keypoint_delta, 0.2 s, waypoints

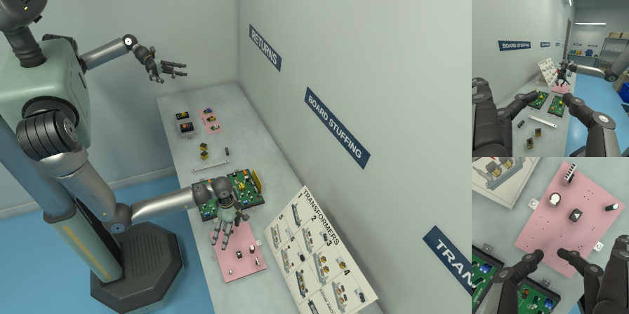R -12 1042 583, 17 98 -12, -55 -1 -83, 21, tips 0 -20 145, 23 101 131, 0 19 147, -23 102 129. L -315 715 1155, 62 9 -78, -78 1 -62, 39, tips 0 29 145, 23 -99 132, 0 -28 146, -23 -99 132. Base. Camera 1125, 0 73 68, 100 0 0

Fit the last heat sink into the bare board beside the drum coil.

R538498460493503501473503506t500500500i500502498m500500500r500500500 L500500500496500498503500503t500501500i500496496m500500500r500496496 B500500500
